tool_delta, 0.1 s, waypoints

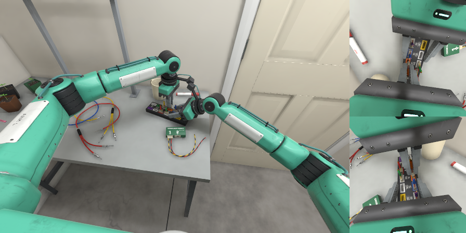R -3 496 528, -74 56 37, 45 0 90, 52. L -24 473 558, -1 100 0, -45 0 -90, 6. Camera 531, 0 71 71, 100 0 0

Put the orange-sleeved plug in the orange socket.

R492500505500496500500 L499499508500500500494
